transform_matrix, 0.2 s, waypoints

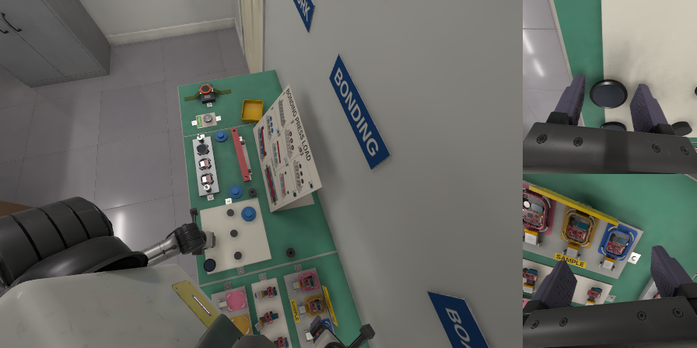R 160 -264 117, 18 -6 -98, -7 -100 5, 94. L 92 231 15, 0 0 -100, 69 -72 0, 58. Base. Head 41 69. Camera 202 37 846, 27 24 -93, 65 -76 0
right matrix: 0.982 -0.068 0.176 0.160 -0.057 -0.996 -0.062 -0.264 0.179 0.051 -0.982 0.117; gripper: 0.094
left matrix: 0.723 0.691 -0.002 0.092 0.691 -0.723 -0.001 0.231 -0.002 -0.001 -1.000 0.015; gripper: 0.058
base: 0.000 0.000 0.000
head: 0.713 1.199

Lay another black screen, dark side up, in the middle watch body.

right matrix: 0.983 -0.065 0.172 0.160 -0.056 -0.997 -0.056 -0.264 0.175 0.045 -0.984 0.118
left matrix: 0.723 0.691 -0.002 0.092 0.691 -0.723 0.000 0.232 -0.002 -0.001 -1.000 0.015; gripper: 0.041
